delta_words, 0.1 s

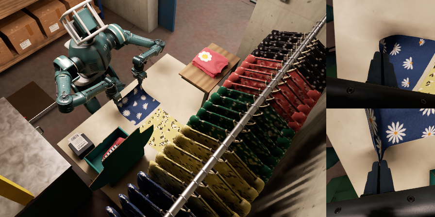R -287 1382 928, 6 100 -4, 75 -7 -66, 2. L -131 1381 1108, 1 100 -6, 74 -5 -68, 2. Base. Camera 1501, 2 84 54, 100 -3 0

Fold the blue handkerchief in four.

R right 18 up 7 near 14 tipaway 1 tipleft 5 close 1 L right 19 up 6 near 16 tipaway 3 cw 1 tipleft 3 close 2
